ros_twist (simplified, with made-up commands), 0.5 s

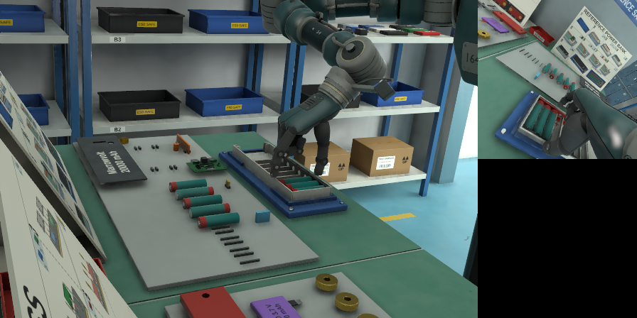R 459 -41 50, 6 0 -100, 100 -2 6, 51, tips 14 2 124, 15 92 125, 6 44 68, -10 40 59, -22 41 52. Base. Camera 987 770 419, -42 -84 -35, -90 42 7

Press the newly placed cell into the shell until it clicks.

twist: {linear: {x: 0.044, y: -0.003, z: 0.007}, angular: {x: 0.01, y: 0.10, z: 0.04}}
gripper: {position: 0.051}
thumb: {thumb_x: 0.001, thumb_y: 0.003, thumb_z: 0.000}
index: {index_x: 0.000, index_y: 0.000, index_z: 0.000}
middle: {middle_x: 0.000, middle_y: 0.001, middle_z: 0.007}
ring: {ring_x: 0.000, ring_y: -0.001, ring_z: 0.003}
little: {little_x: 0.001, little_y: -0.003, little_z: 0.009}
cmd_vel: {linear: {x: 0.000, y: 0.000}, angular: {z: 0.000}}
